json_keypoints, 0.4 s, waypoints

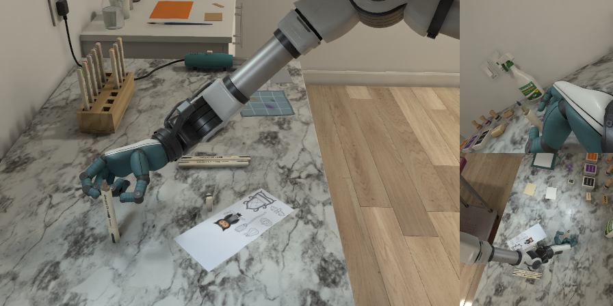R 1073 -95 89, 14 93 -33, 99 -14 0, 21, tips 17 22 107, 17 72 108, 6 44 74, -10 40 65. Camera 858 467 575, 3 -83 -56, -100 -3 0
{"arm": {"points": [1056.7, -207.1, 128.3, 1053.1, -92.0, 88.9, 1093.2, -97.8, 89.1], "thumb": [16.6, 22.1, 106.9], "index": [16.6, 71.9, 107.9], "middle": [6.3, 43.6, 73.7], "ring": [-9.8, 40.4, 65.4]}}

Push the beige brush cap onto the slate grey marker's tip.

{"arm": {"points": [1050.1, -255.2, 155.3, 1042.0, -139.5, 115.7, 1091.0, -146.6, 116.0], "thumb": [15.6, 16.1, 106.9], "index": [15.6, 77.8, 107.9], "middle": [6.3, 43.6, 73.8], "ring": [-9.8, 40.5, 65.4]}}
